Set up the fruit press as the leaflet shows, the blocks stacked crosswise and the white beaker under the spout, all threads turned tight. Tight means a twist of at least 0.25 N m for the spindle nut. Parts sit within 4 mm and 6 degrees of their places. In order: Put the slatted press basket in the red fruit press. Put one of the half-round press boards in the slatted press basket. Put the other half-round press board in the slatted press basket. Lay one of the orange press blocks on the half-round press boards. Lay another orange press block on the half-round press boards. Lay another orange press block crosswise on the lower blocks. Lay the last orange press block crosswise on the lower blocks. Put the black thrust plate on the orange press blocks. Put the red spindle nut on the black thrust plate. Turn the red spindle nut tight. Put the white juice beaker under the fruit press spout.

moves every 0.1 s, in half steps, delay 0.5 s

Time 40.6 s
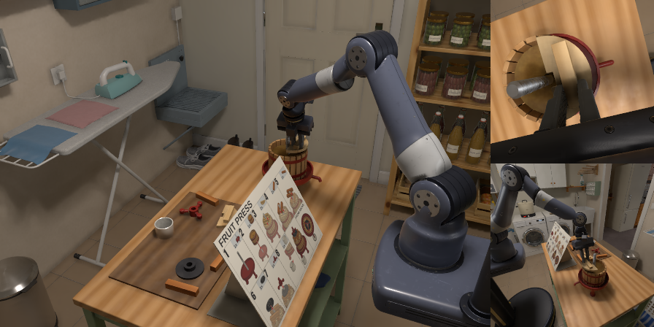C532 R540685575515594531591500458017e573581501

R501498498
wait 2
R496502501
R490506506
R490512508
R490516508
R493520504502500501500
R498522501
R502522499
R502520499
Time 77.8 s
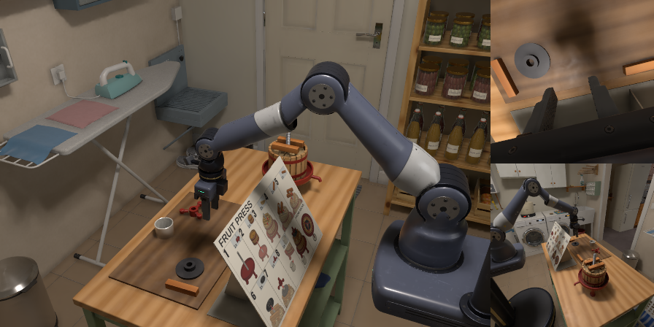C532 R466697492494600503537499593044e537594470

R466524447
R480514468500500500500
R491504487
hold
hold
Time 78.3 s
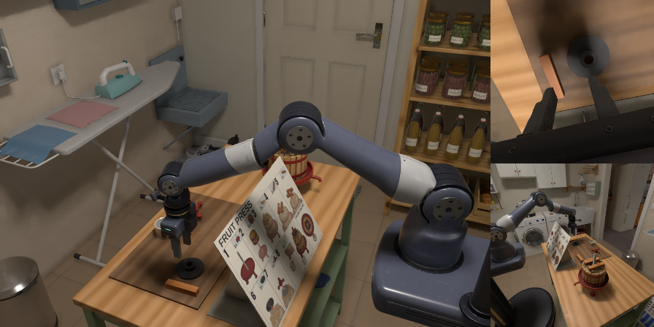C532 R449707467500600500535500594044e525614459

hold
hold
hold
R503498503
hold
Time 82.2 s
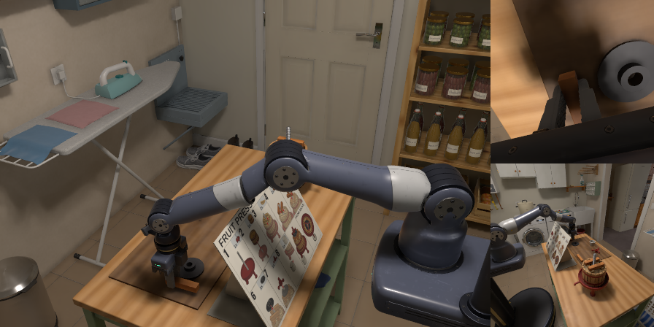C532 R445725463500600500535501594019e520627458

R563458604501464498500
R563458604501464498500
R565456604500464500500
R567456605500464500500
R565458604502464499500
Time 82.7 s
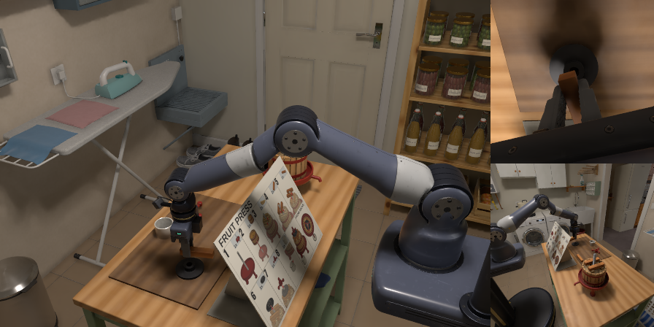C532 R458712484500600500510500599019e528609469

R563458604502464499500
R563458604502464501500
R565458604500462500500
R565458604501464498500
R563458604502464499500
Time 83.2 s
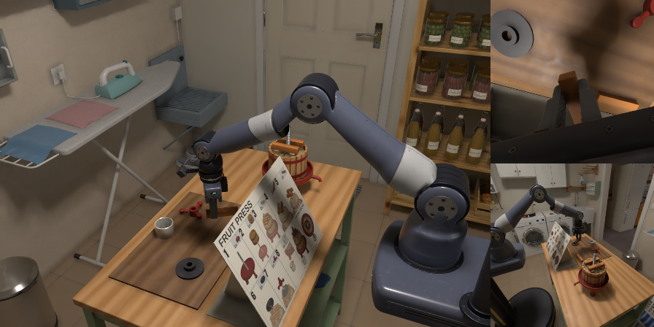C532 R474701512500600500477500597019e540597483

R565456604502464501500
R564456602500464500500
R564458602500464500500
R564460602502462499500
R564460602502464499500
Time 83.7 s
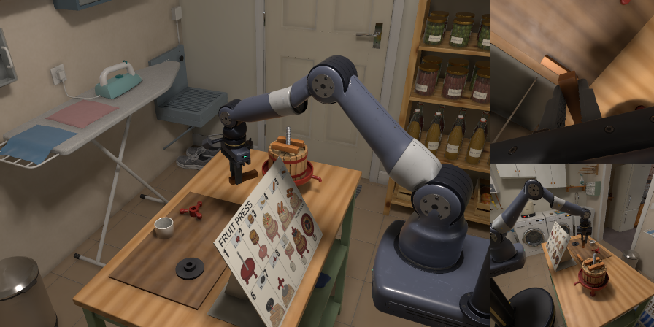C532 R491690540500600500445500583019e551592495

R565462596502466501500
R563470583500470500500
R555484558502476501500
R545500535502484501500
R534506513502492501500
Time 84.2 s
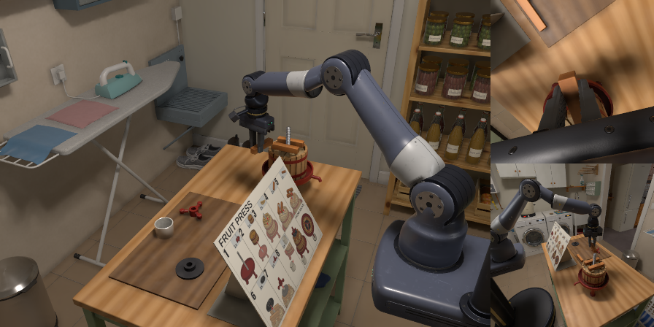C532 R508679568500600500420500560019e561594507

R522508502
R510506494
hold
R501498498
hold
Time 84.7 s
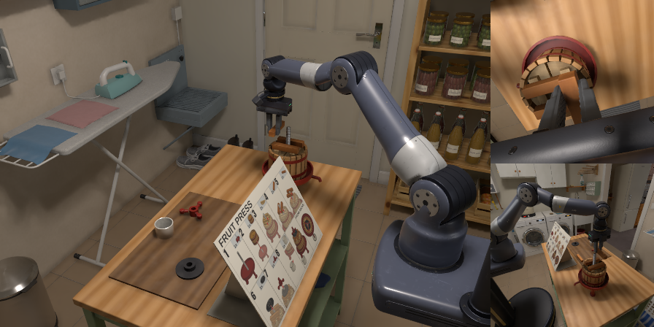C532 R522676582500600500410500544019e567597514

R502500499
R505506497
R507512496501500498500
R509520496
R509526496
R509524498
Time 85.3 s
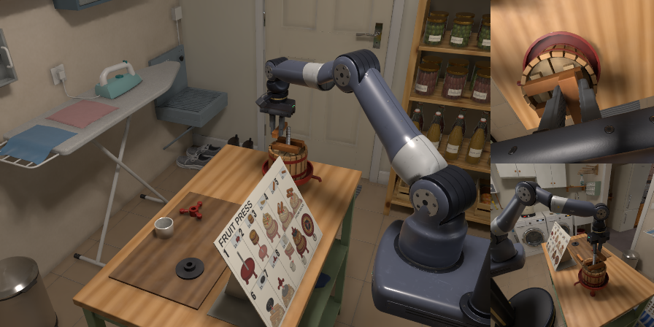C532 R523677582500600500410500544019e568596514

R505518497
R502514499
R501510498
hold
hold
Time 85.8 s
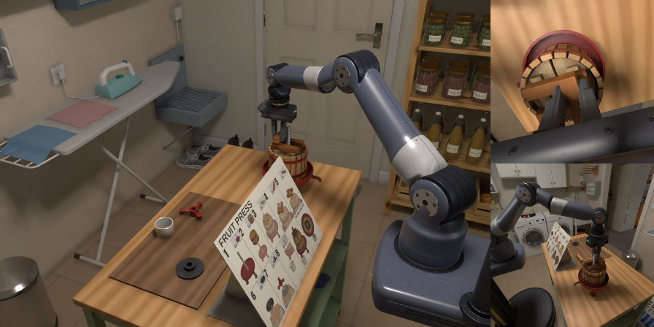C532 R524683582501600501410500544019e568596514

hold
R502498499
hold
R501498496
hold
R501498496
hold
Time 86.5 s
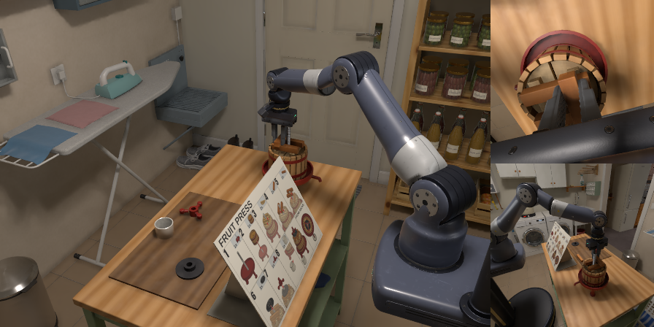C532 R525686582501600501410500544019e568597515

hold
R502498499500500500510
hold
hold
hold
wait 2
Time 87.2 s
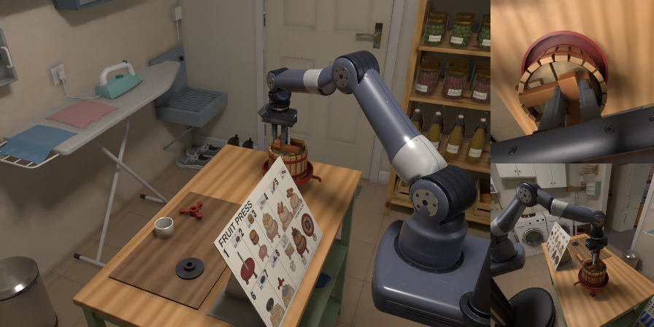C532 R524686581501600501410500544019e568597515

R501492498
R501484498
R501470498
R501462496
R494464490502500501500
R483474479502500499500
R469500461502498499500
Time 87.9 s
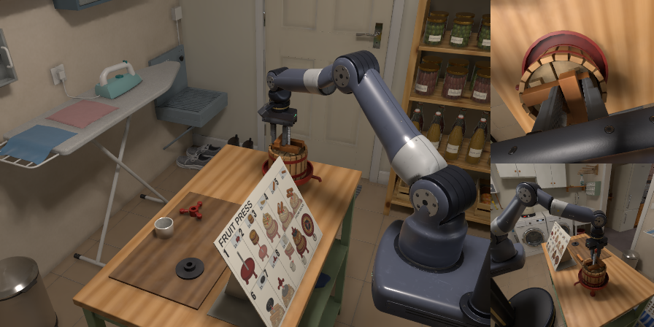C532 R524684581501600501410500544029e568596514

R457524445504498499500
R446542430507498498500
R443552420507500498515
R445556413507500498500
R448554409507498498500
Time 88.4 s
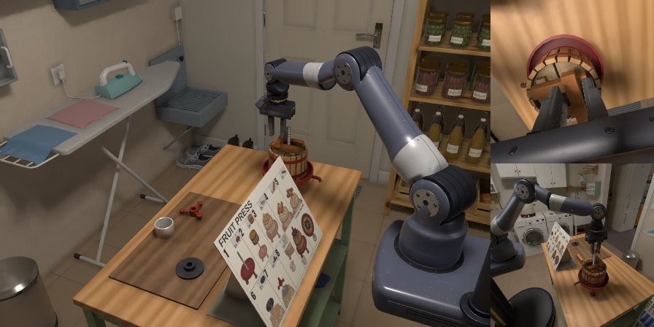C532 R521678577501600502410500543029e567593510

R453552406507498498500
R456552403507498498500
R462550403505498497500
R466550402505498497500
R472544412505498497500
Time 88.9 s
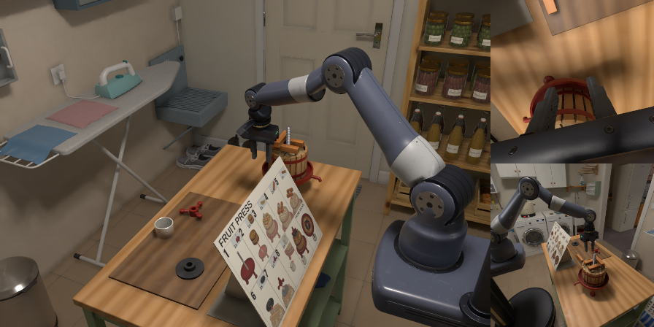C532 R506692556504600508409500542044e557591500

R477538423505500497500
R485526446504500499500
R493516465
R498506483
hold
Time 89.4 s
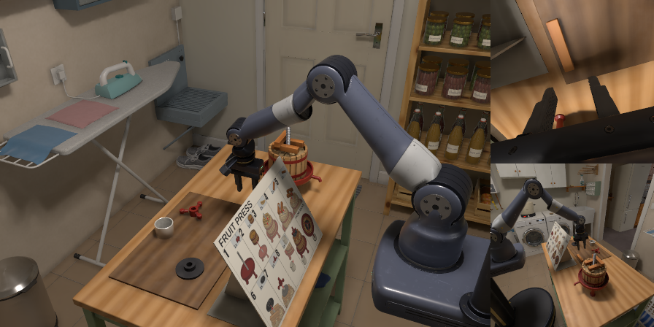C532 R495706530507599514409500540044e547593489

hold
hold
hold
hold
R501498502
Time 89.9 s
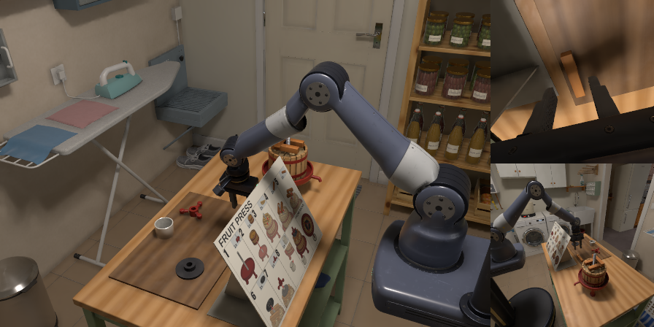C532 R493710521507598516408500540044e544594484

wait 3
R504518499
R506538500
R506558502500498500500
R507568504
R507566506
R505554505
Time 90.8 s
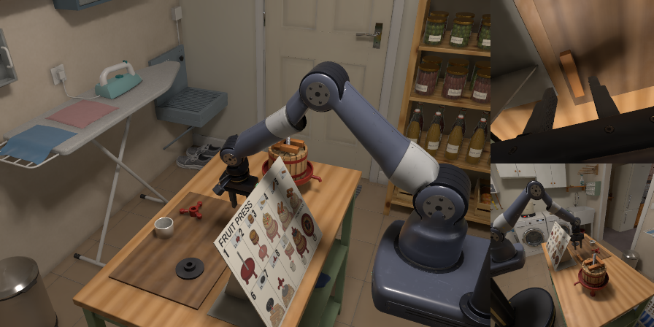C532 R493710522507598516408500540044e543595485

R503536503
R502518501
R502506501
hold
hold
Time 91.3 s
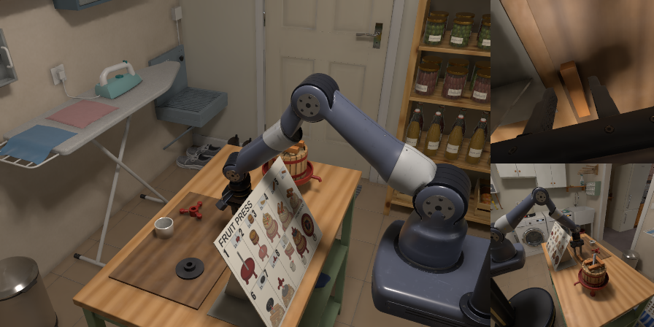C532 R494727523507598516408500540044e538605489

R502498499500500500460
R502498499500500500460
R500498500500500500460
R500498500500500500467
hold
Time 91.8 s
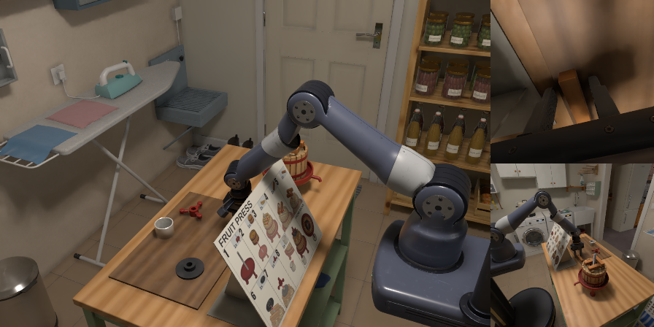C532 R494731523507598516408500539044e537607489

hold
hold
hold
hold
hold
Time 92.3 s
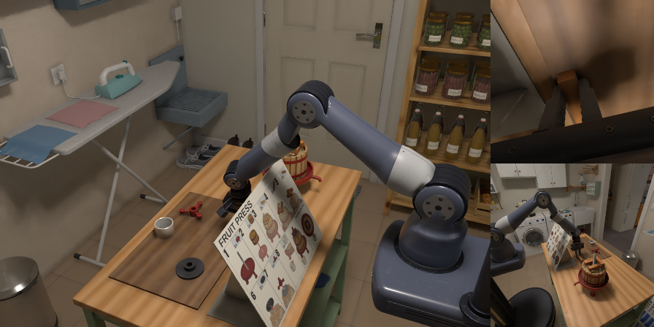C532 R494731523507598516408500539019e537607489

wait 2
R502492501
R502484501
R501470502
R499454504
R494436515
R490424528
R489414542500502500500
R492406552
R508402556
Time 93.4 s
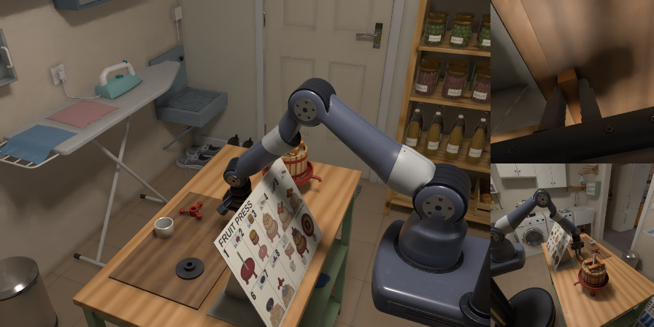C532 R494726523507598516408500540019e539603488

R528402557500502500500
R548408552
R566416549500502500500
R581426547500502500500
R592434543500502500500
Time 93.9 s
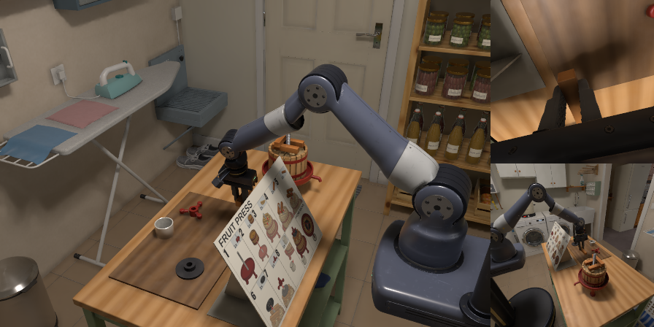C532 R491704533507598516408500540019e547594490

R600446545
R604456551501502498500
R600468558
R592478564500502500500
R576492570500502500500
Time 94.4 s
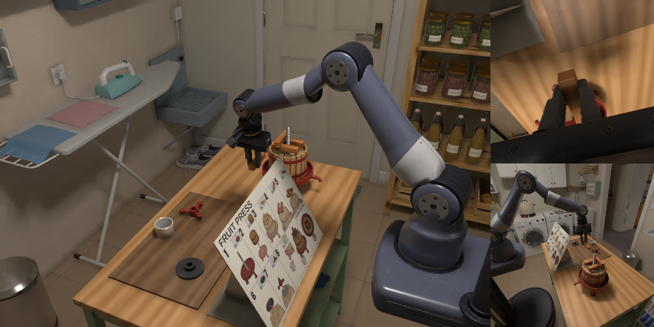C532 R507681547507599516409500542019e562581491

R559502574
R532514565
R508518546
R495518526
R493512512
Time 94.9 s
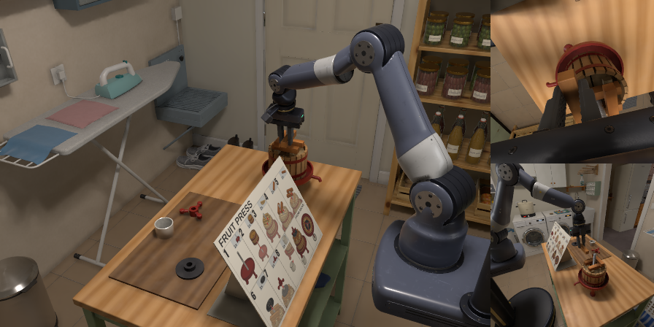C532 R533672562507599515410500543019e576575496

R495504503
R498500499
hold
hold
hold
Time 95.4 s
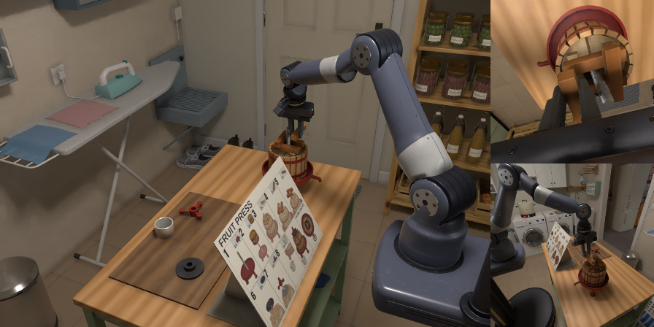C532 R538676576508599515410500544019e575581503

hold
R501498496
hold
hold
R501500498
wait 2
R498506499
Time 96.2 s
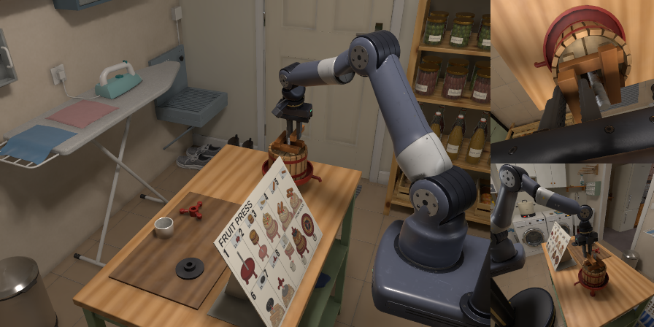C532 R538677576507599515410500544019e575581503

R496514501
R493524502502500501500
R493528504
R498526501
R500520500
R501514498
R501510498
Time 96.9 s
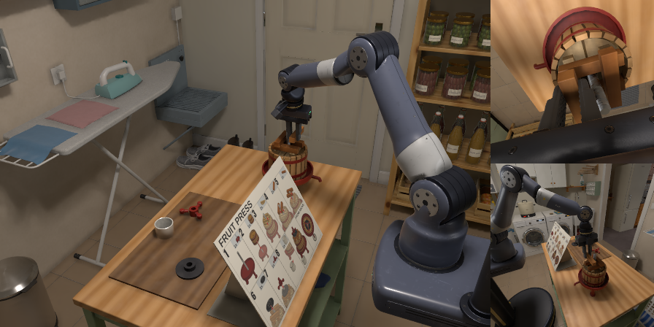C532 R537679576508599515410500544019e574583505

hold
hold
R502502499500500500510
hold
hold
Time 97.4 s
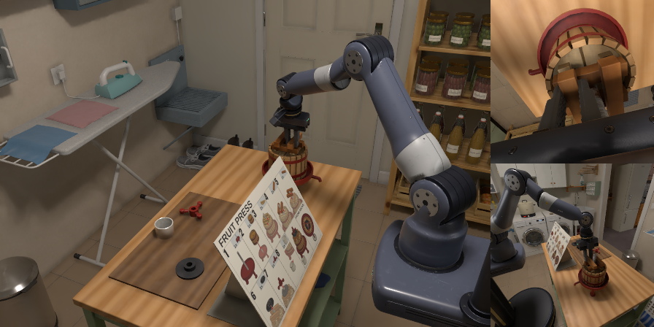C532 R536685576507598516410500544019e572585506

hold
hold
hold
R501492498
R501484496
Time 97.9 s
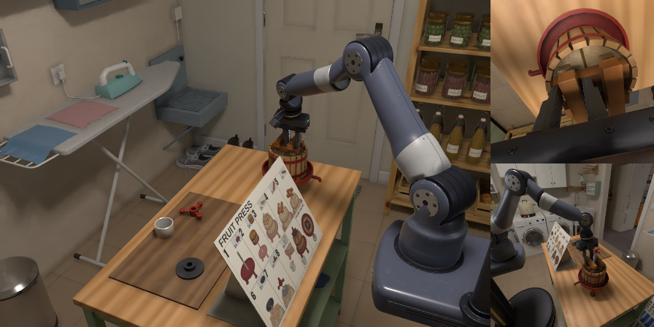C532 R536686576507598516410500544029e572585506

R498470493
R494460490
R485458479498502499500
R474468466496502501500
R453484450493502504500
R435502433490504506500
R424518422488506505500
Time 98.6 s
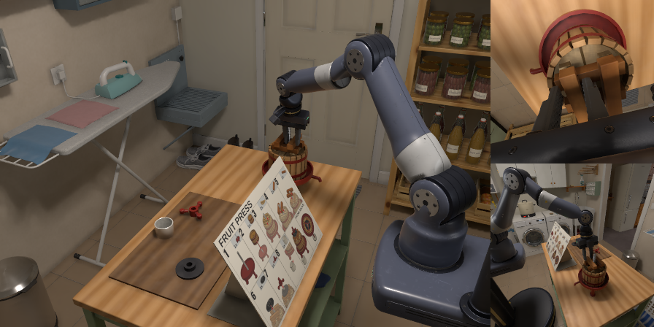C532 R535680575507598516410500544029e573583504

R416526413486506507529
R414530413485506508500
R416530411485506508500
R417532409485506508500
R421532410487506509500
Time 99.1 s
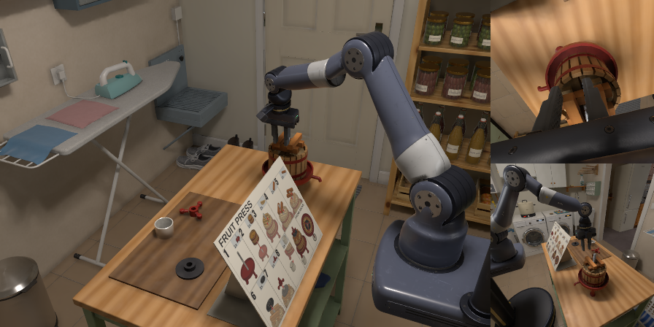C532 R521678561505599509412500547029e568582499

R419536408487508509500
R423536409487508509500
R424536407485506510500
R426534406485506510500
R427536404487506509500
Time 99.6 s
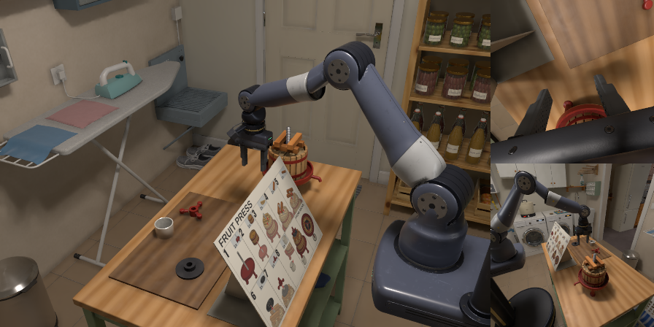C532 R498687537498600496415500552058e557586493

R431536403487506509500
R431538401487506511500
R435536404487506511500
R443532410489506510500
R452526423491506510500
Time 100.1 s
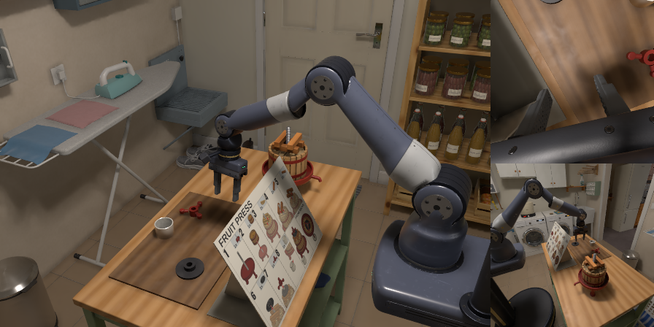C532 R477697512490598485418501557058e545593487

R468518444492504508500
R480512466
R491504487
hold
hold
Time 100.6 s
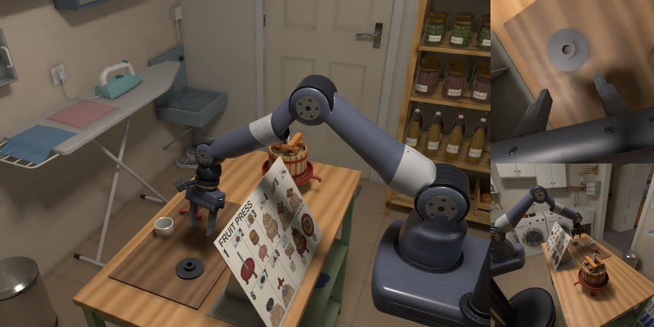C532 R460707487481595475422500562058e536601478

R504498501
R502502499
R499516498
R495536495
R492558490
R491568487
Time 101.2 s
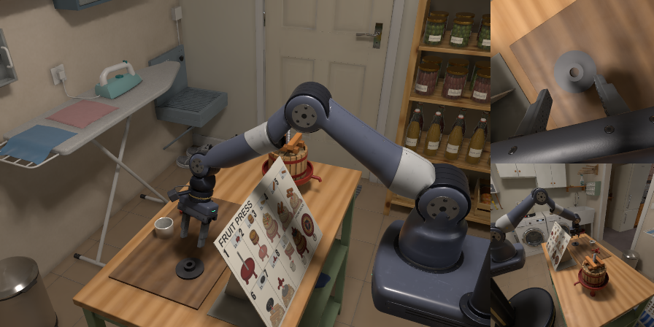C532 R457708482479594474422500563058e534603477

R492564490
R492554492
R496536493
R499518496
R501506498
